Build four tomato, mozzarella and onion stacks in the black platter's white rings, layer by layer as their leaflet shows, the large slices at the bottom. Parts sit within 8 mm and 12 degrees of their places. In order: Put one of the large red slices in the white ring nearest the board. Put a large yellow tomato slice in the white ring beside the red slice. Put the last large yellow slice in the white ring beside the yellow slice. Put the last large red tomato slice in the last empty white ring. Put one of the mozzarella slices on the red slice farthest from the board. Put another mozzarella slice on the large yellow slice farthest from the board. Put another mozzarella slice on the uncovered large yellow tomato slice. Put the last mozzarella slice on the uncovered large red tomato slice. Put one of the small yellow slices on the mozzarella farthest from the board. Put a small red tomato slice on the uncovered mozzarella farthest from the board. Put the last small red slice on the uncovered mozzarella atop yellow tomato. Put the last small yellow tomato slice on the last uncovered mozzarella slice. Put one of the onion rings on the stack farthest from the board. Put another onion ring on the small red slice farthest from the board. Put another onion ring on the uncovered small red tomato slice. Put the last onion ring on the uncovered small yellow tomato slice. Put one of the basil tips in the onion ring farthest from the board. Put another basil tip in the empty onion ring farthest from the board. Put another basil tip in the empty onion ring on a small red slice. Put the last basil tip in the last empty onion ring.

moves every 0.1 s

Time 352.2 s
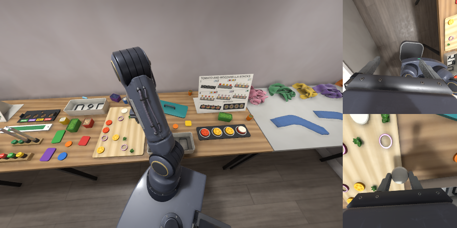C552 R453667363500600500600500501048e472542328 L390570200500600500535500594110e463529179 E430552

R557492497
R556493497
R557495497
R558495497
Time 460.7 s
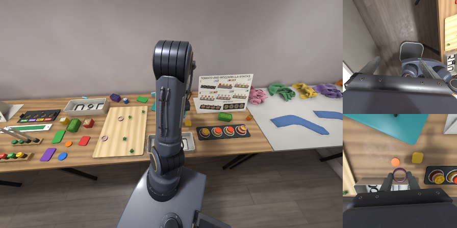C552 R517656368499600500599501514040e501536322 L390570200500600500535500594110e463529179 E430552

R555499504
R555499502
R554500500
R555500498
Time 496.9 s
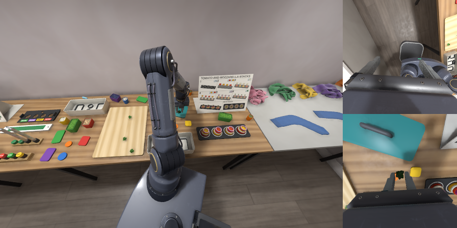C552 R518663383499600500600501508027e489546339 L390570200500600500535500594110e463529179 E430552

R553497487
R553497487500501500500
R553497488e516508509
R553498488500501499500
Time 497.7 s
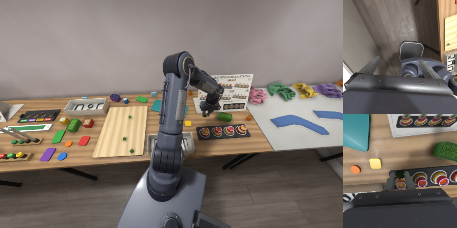C552 R561661373500600500600500505027e507554346 L390570200500600500535500594110e463529179 E430552

R552499487
R553499487
R554499487501501499500
R552500488
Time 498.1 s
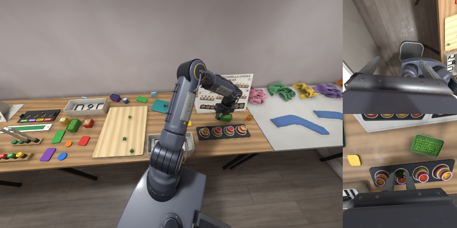C552 R584661368500600500600500504027e520562349 L390570200500600500535500594110e462529179 E430552

R553500487500501500500
R553501487500501500500
R553501487e537529498
R554502487501501499500
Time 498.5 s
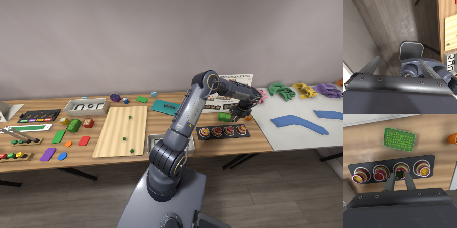C552 R610662361499600499600501503027e536574349 L390570200500600500535500594110e462529179 E430552

R552503488
R546504488500501500500
R538505491
R527507493501501499500
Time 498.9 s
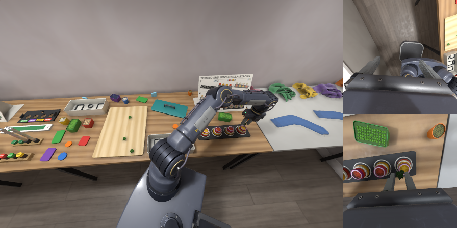C552 R628665357499600499600501502027e552587343 L390570200500600500535500594110e462529179 E430552

R515508496
R506504499
R502501499
hold
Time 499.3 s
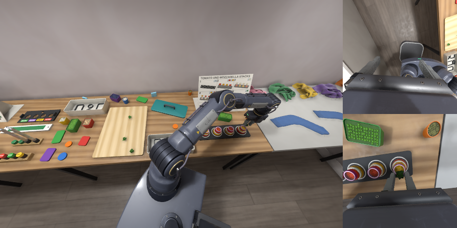C552 R631667356500600500600500501027e556591340 L390570200500600500535500594110e462529179 E430552

R499499499
R499499500
R498505500
R497511499
R497516499
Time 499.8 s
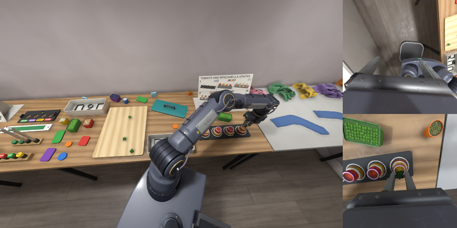C552 R630669356500600500600500501027e556592341 L390570200500600500535500594110e462529179 E430552

R499517499
R499513499
R499506500500500500513
R499502500
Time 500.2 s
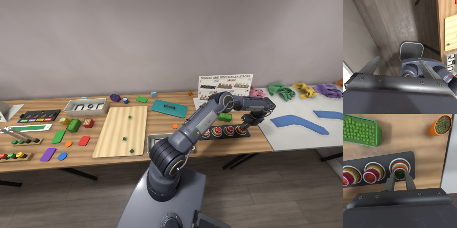C552 R630675356500600500600500501027e557594341 L390570200500600500535500594110e462529179 E430552

hold
R500499499
hold
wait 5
R498499499
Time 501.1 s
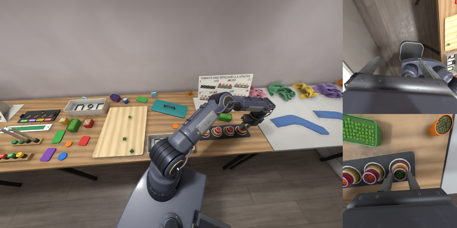C552 R630675356500600500600500501040e557595341 L390570200500600500535500594110e462529179 E430552

hold
hold
hold
R498489500
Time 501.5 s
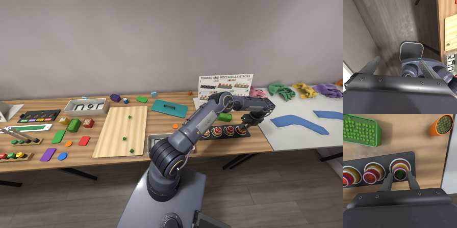C552 R630675356500600500600500501040e556594341 L390570200500600500535500594110e462529179 E430552

R496479500
R488471503
R477468507
R464470511e465467516
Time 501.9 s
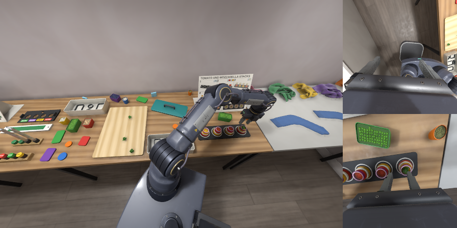C552 R623663359500600500600500501040e551585343 L390570200500600500535500594110e462529179 E430552

R454475513
R449481514
R446484513
R447488510
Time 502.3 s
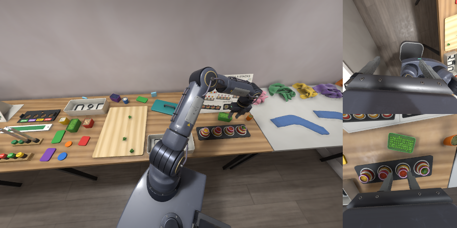C552 R602655365500600500600500501040e533570349 L390570200500600500535500594110e463529179 E430552

R446490509
R444492508
R445493507
R444493505
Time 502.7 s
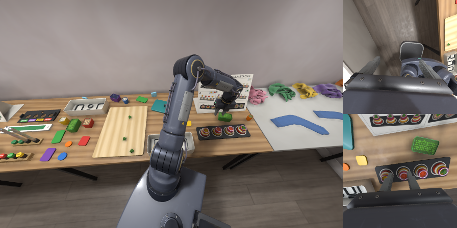C552 R581652368500600500600500501040e516556346 L390570200500600500535500594110e463529179 E430552

R444494503e467474483
R445495501
R444496500
R444497498
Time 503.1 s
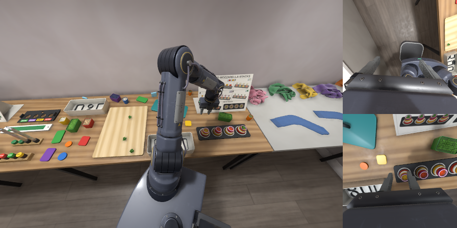C552 R554650370500600500600500501040e503545337 L390570200500600500535500594110e463529179 E430552

R445498496
R445498494
R446498492
R445499489
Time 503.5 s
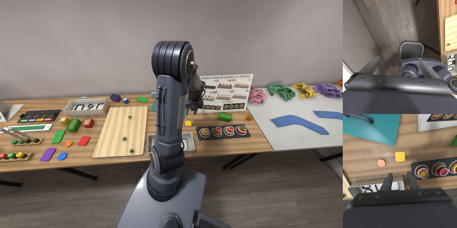C552 R530650368500600501600500501040e501536322 L390570200500600500535500594110e463529179 E430552

R446500488
R445500486
R446500484
R448501482
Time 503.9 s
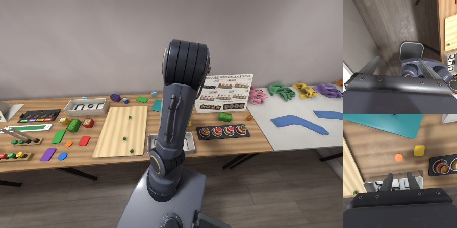C552 R507650362500600501600500501040e507532311 L390570200500600500535500594110e463529179 E430552

R449502480
R448503478
R449503477
R451504475
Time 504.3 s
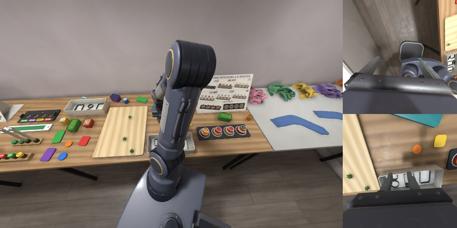C552 R487652354500600501600500501040e509532310 L390570200500600500535500594110e463529179 E430552

R451505473
R452506472
R454507472
R454509469499500500500
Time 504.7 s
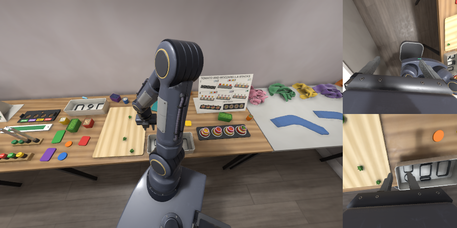C552 R466654343500600501600500501040e504533315 L390570200500600500535500594110e463529179 E430552

R456510468
R457512467
R457515466
R461520468
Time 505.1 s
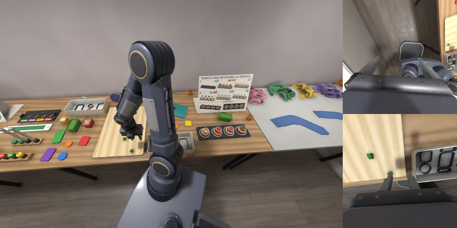C552 R444661327501600500600499501040e488535320 L390570200500600500535500594110e463529179 E430552

R465526470
R475531478
R484533485
R493527494
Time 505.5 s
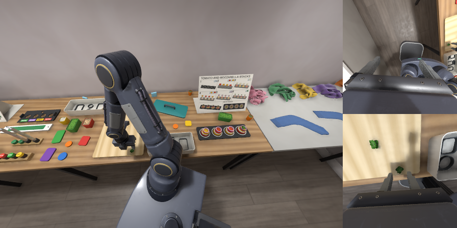C552 R435674319501600500600499501040e465542321 L390570200500600500535500594110e463529179 E430552

R498520498
R501510500
R501503500
hold
hold
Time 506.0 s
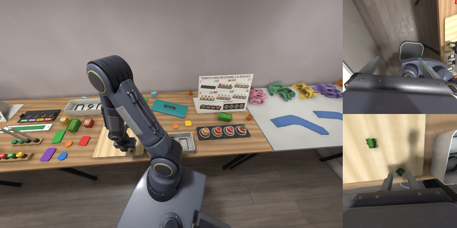C552 R434678319500600500600500501040e458545321 L390570200500600500535500594110e463529179 E430552

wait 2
R502500500
hold
R502500500
hold
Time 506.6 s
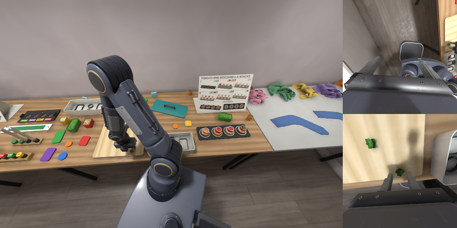C552 R435678319500600500600500501040e458545321 L390570200500600500535500594110e463529179 E430552

hold
R501505500500500500497
R502510499
R502510499
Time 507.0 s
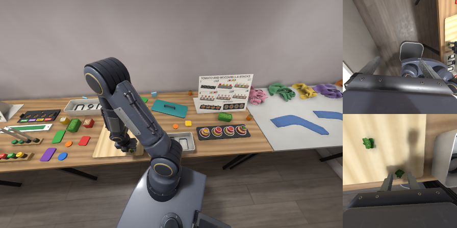C552 R435681319500600500600500501040e455547321 L390570200500600500535500594110e463529179 E430552

R501506499
hold
R500500500500500500497
hold
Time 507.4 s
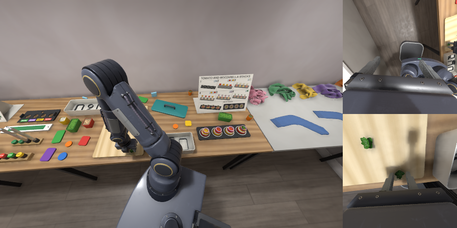C552 R435682319500600500600500501034e453548321 L390570200500600500535500594110e463529179 E430552

R501499500500500500497
hold
R501499500500500501497
hold
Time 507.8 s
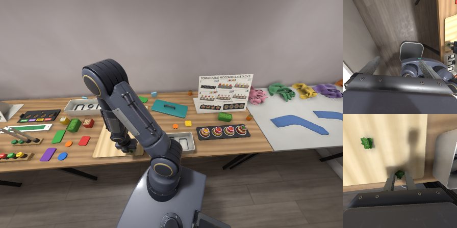C552 R435682319500600500600500501028e454548321 L390570200500600500535500594110e463529179 E430552

R501500500500500500497
hold
hold
R501490500
R502480501
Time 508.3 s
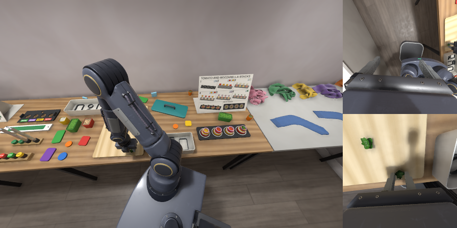C552 R435681319500600500600500501027e456547321 L390570200500600500535500594110e463529179 E430552

R507469505
R512463510
R521464519
R531468527
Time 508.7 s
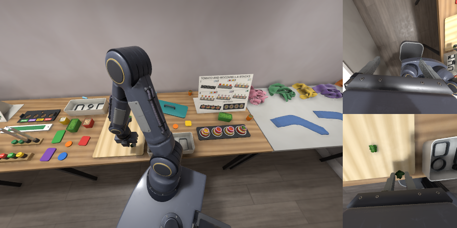C552 R439668322500600500600500501027e476538322 L390570200500600500535500594110e463529179 E430552

R538474531
R541479533
R543484532
R545487532
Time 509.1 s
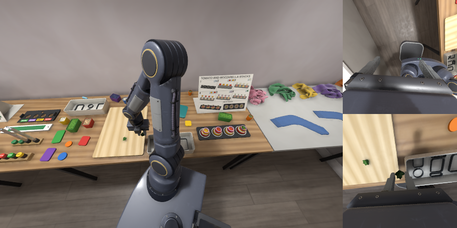C552 R457657337499600499600501501027e498534318 L390570200500600500535500594110e463529179 E430552

R545489530
R547490529
R549492528
R549493526
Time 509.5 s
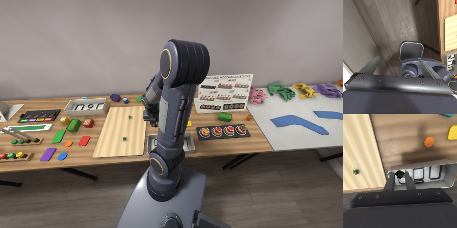C552 R475653348499600499600501501027e507533312 L390570200500600500535500594110e463529179 E430552

R549494524
R552495522
R553495520
R552496518
